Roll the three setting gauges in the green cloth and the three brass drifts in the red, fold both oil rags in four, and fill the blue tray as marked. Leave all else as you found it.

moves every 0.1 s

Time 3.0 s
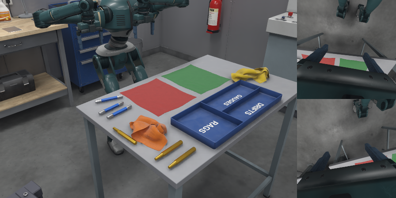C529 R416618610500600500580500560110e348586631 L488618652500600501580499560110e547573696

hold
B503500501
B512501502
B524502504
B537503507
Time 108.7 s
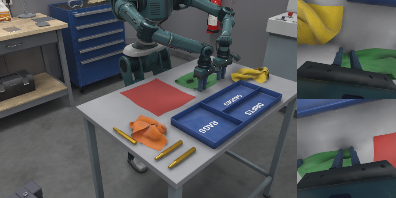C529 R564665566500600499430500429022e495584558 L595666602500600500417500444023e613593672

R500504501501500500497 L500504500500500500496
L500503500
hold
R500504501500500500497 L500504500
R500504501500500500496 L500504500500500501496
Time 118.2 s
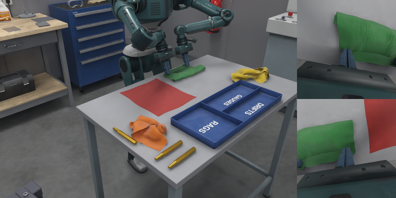C529 R524662612525593472426500433002e488594558 L554663645522595476426500433002e613598678

R499499499
R499498500 L500498501
R499496501 L499496501
R499495502 L499495501
R499495502e505497501 L499496501500500500500e500496497
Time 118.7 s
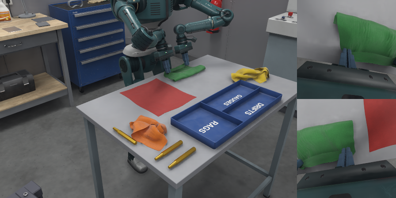C529 R523660612524593472426499433002e489593558 L553661645522595476426501433002e613598677

R500497502e504497500 L500497500
R500498501e502498500 L500498500
hold
hold
hold
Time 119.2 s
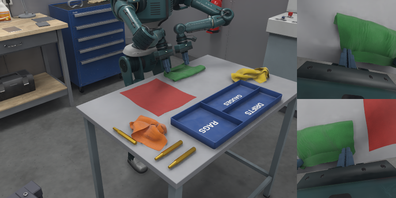C529 R523659613524593472426499433002e490593558 L553661645522595476426500433002e613597677

hold
hold
hold
R500500500500500500518 L500500500500500500518
hold
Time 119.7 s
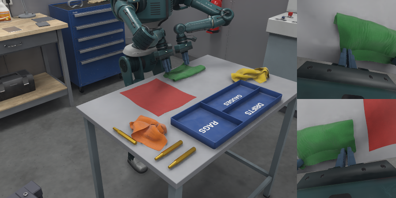C529 R523659613524593472426499433012e490593558 L553661645522595476426500433008e613597677

hold
hold
hold
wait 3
R500499500501500500500 L500499500
R501498500502500501504 L500498500501500501504
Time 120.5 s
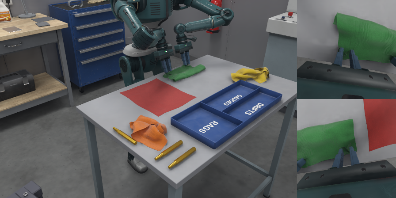C529 R523659613524593472426499433020e489592558 L553660645522595476426500433020e613597677

R502495499503500502500 L501495499502500502500
R503494499504500503505 L503493498502500502503
R504494498504500503500 L504493498503500503500
R505494497505500504500 L504494497503500503500
R505495495505500504500 L505495496504500504500
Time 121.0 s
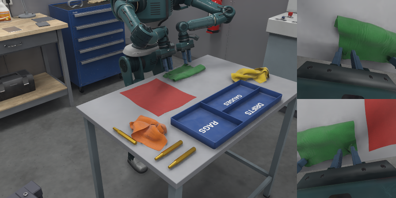C529 R525656612519596478426500433027e487589556 L555658645518596481426500433027e615593679

R505496495506500504504 L506496494504500504503
R505497494505500504500 L507497494504500504500
R505498495505500504500 L506498494504500503500
R505499495504500504500 L506498495503500503500
R504499496503500503500 L505499495503500502500
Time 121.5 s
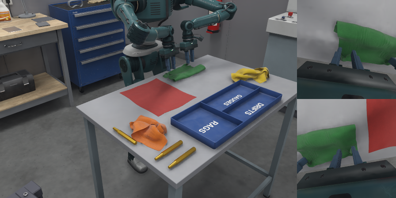C529 R528655609512598487426500433031e484585554 L558656642512598487426500433030e618589682

R503499497 L503500497502500502500
R502500498501500501500 L502500498
hold
hold
hold
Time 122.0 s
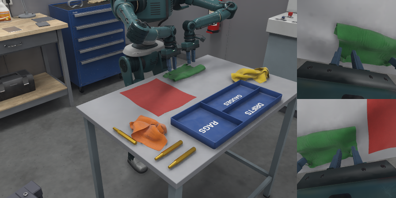C529 R529655608510599489426500433031e483584553 L559656641510599489426500433030e618588682

R500500501500498500500 L502499501
R501500501500496500500 L505498503500500500503
R502500502500492501500e505494500 L511497505501500501500
R503499503500489501497 L515497507
R504499504500486502500 L520496509501500501500
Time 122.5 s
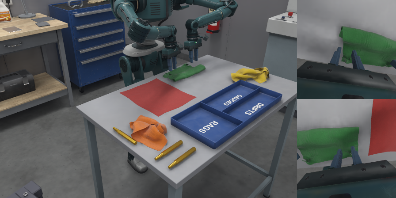C529 R529655609510599490435499424028e485583554 L564655643509599490426500433033e620585688

R504499504500485502500 L521495511e508486527
R504499504500484502500 L522494511501500501500e507484528
R504500504500484502497 L522495511501500501500
R505500504500484502500 L522495510502500501500
R505500505500484502500 L521495509
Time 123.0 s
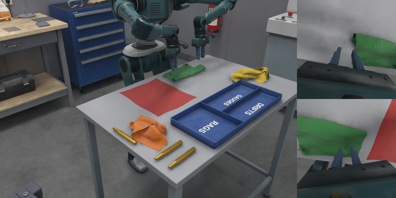C529 R532654611508599493459497409025e489580554 L575652649507599492426500433033e623579703

R504500505500484502500 L520495508501500501500
R504500504500484502497 L519496508501500501500
R505500505500484502500e511493504 L519496507501500501500
R505500505500484502500e512493505 L518497507502500501500
R506500505500484502500e511493504 L518497506
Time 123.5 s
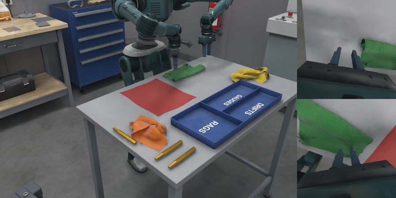C529 R534654614506600495487495401022e494577556 L584650653505600494426500433033e622574715

R506500506501483502497 L517496505501500501500
R507500506501483501500 L518496505501500501500
R507500507500484501500 L518497505501500501500
R507501507500484501500 L517497504501500501500
R507501508501484501500 L517496503501500501500
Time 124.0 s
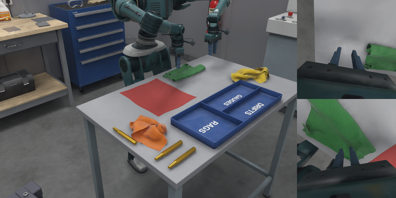C529 R538655618504600497517496402019e499575559 L593648656503600496426500433033e621572723

R507502507501484501500 L517496503501500501500
R507502507501484501496 L516497503
R507502507501484501500 L515498503502500501500
R507502507501484501496 L515498503
R507502506501484501500 L513497503
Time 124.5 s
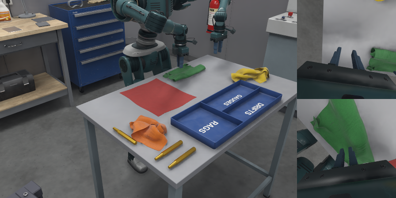C529 R541656621502600499545498411014e504575562 L601647657501600498426500433033e619571727

R506503505500484501500 L512498503501500501500
R505503505500483501500 L510498503
R503504504501484501500 L509499504501500501500
R502505503501488501500 L506500504
R502507502500493501500 L504500503501500500500
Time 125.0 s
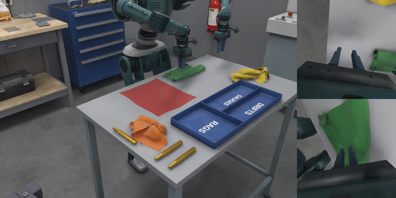C529 R543658623500600500566500425014e507575564 L606646659500600499426500433033e618570730

R502509502500497500500 L503500502
R501510501 L503500502
R500507500
R500504500
hold
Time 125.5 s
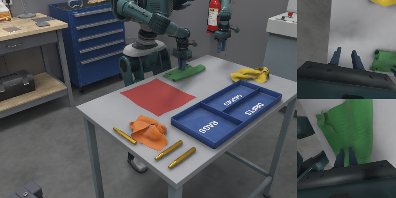C529 R544661624500600500568500426014e508578565 L607646660500600500426500433033e618570731

hold
R500500500
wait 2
R500503501
R499507502
R498507502
R499504501
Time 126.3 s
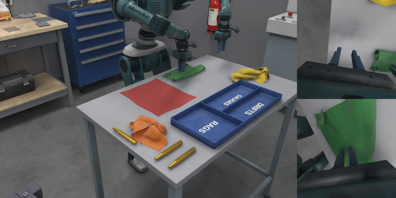C529 R543664624500600500568500426014e508579566 L607646660500600500426500433033e618570731

R500502500
hold
R500501500
R500501500
R499502501500500500505
R498501502
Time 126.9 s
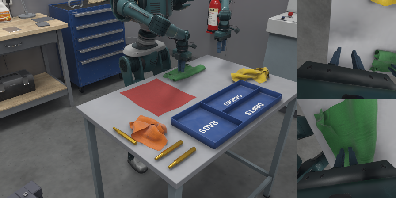C529 R543665624500600500567500426015e508580566 L607646660500600500426500433033e618570731

R498501503500500500511
R497501503
R497501503500500500507
R497501503
R497501503500500501507
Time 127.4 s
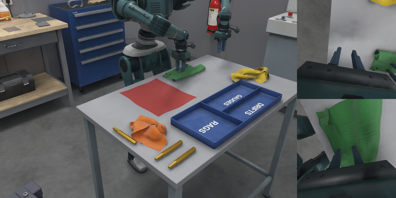C529 R542665626500600500567500426033e509581566 L607646660500600500426500433033e618570731

R497501503
R497501503500500500507
R497502504
R497502504500500500507
R497501504
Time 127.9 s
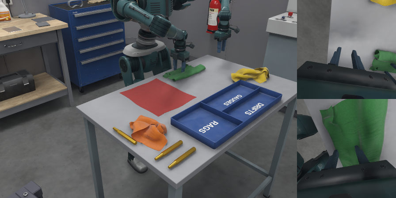C529 R540665628500600500567500426054e509581567 L607646660500600500426500433033e618570731

R498501502
R498501501500500500497
hold
hold
hold
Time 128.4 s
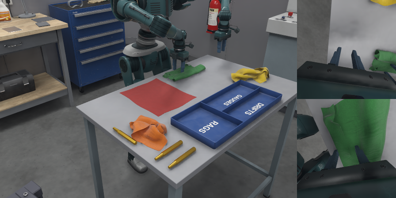C529 R540665628500600500567499426052e510581567 L607646660500600500426500433033e618570731

hold
hold
R500499500500500501503
R500497500500500500500
R501493500
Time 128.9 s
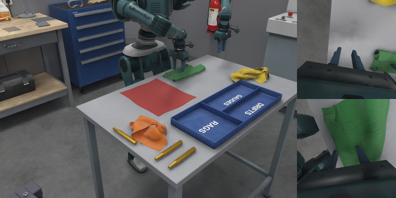C529 R540664628500600499568499426055e510581567 L607646660500600500426500433033e618570731

R501490499499500499490
R501492498498501499488
R503495497498501498477
R504497496498500498500
R505498494498500498488
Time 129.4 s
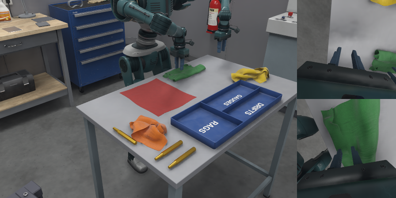C529 R541661627503600496567495426025e510579567 L607646660500600500426500433033e618570731

R505499495
R504501496499500499500
R502502498
R501504499
R500505499
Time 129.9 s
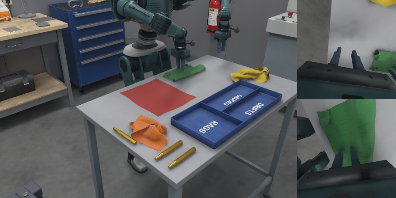C529 R543662625504600495567494426022e510578567 L607646660500600500426500433033e618570731

R500505500
R500503500
R500502500
hold
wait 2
R500501500
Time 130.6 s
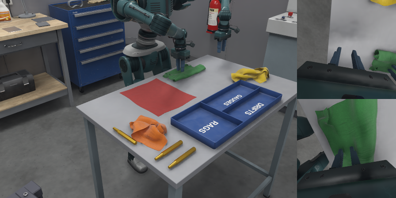C529 R543663625504600495567494426022e510579567 L607646660500600500426500433033e618570731

R500503500
R500504500
hold
R500501501
R500501500
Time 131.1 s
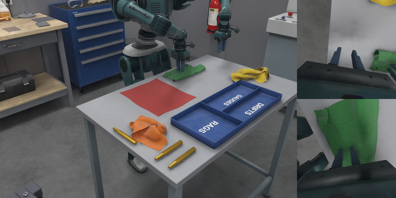C529 R542665625504600495567494426022e510580567 L607646660500600500426500433033e618570731

R500502501500500500506
R499502501
R498501502501500501512
R497502503
R498501503501500501518
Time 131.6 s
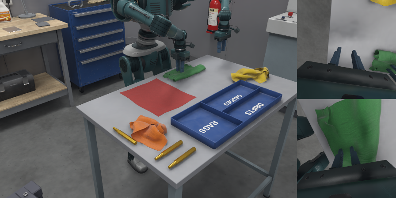C529 R542665626503600496567495426025e510581567 L607646660500600500426500433033e618570731

R497501503
R497501503501500501516
R497501503
R498501502500500500507
R497501503
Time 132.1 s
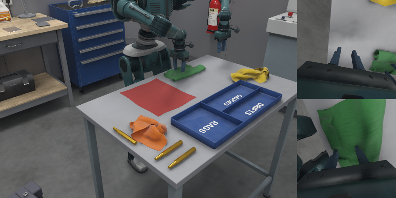C529 R541665627503600497567496426051e510581567 L607646660500600500426500433033e618570731

R497501503500500500507
R497501503
hold
hold
hold
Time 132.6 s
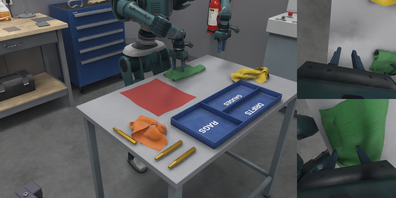C529 R540665628502600497567497426058e510582567 L607646660500600500426500433033e618570731

hold
hold
hold
R499501501500500500506
R498501501
R497501502500499500512
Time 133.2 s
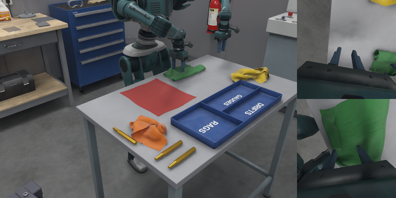C529 R539665629502600498567497426063e510582568 L607646660500600500426500433033e618570731

R498501502
R498501502500500500507
R498501503
R497501503500500500506
R497500503
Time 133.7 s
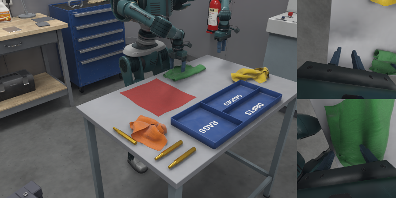C529 R538665630502600498568497426082e510582568 L607646660500600500426500433033e618570731

R498500502500500500506
R498500502
R498501502500500501506
R498501503
R498501503501500500506
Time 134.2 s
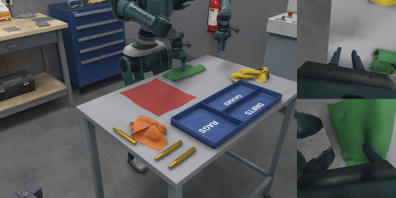C529 R537665631501600498568498426094e511583569 L607646660500600500426500433033e618570731

R497502503501500500500
R498501502
hold
R499501501
hold
hold
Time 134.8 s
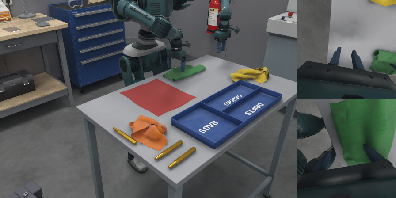C529 R536665632502600498568498426100e511583569 L607646660500600500426500433033e618570731

R499499500
R499496500501500501497
R500492500
R500488499501500501494
R501486499
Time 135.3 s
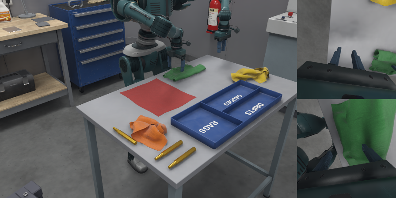C529 R536662632500600499568499426091e510582568 L607646660500600500426500433033e618570731

R502487498501500501487
R504489495
R507490491500501500482
R510492489
R510494489500500500483
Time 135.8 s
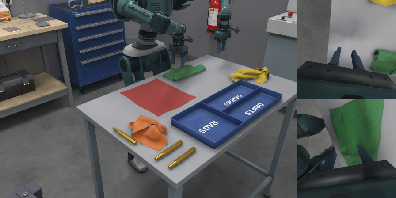C529 R539657629500600500567500426065e509577566 L607646660500600500426500433033e618570731

R510497489
R510498490500500500483
R509498490
R509498490500500500483
R508500490
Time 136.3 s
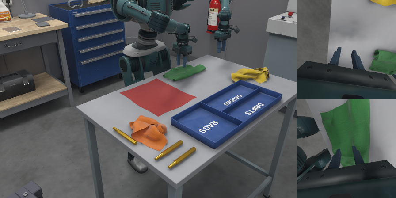C529 R544655624500600500567500426031e507576564 L607646660500600500426500433033e618570731

R508500491500500500483
R508501492
R508501492500500500488
R506502493
R505503495500500500494
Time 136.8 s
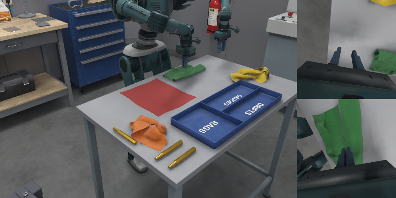C529 R548655619499600500567501426004e506575563 L607646660500600500426500433033e618570731

R503504497
R501505498
R501505499
R501504499
R500502500
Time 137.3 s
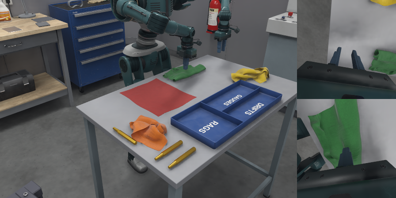C529 R549658618499600500567501426000e506577564 L607646660500600500426500433033e618570731

R500501500
R500501500
hold
hold
hold
R500501500
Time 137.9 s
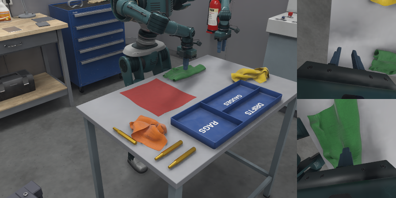C529 R549658618499600500567501426000e506577564 L607646660500600500426500433033e618570731

R501502500500500499500
R501503500
R500502500
R500502500
R500502500
